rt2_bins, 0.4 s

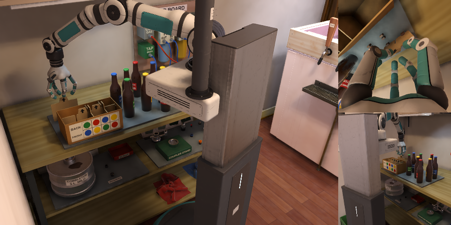R 727 252 160, 0 0 -100, 96 -26 0, 20, tips 0 -18 147, 41 -13 147, 11 15 147, -11 15 147, -41 -13 147. Base. Camera -579 899 888, 57 -63 -52, -73 -68 1

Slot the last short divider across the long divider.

0 128 128 110 128 128 126 222 128 128 128 128 128 128 128 128 128 128 128 128 128 128 128 128 128 128
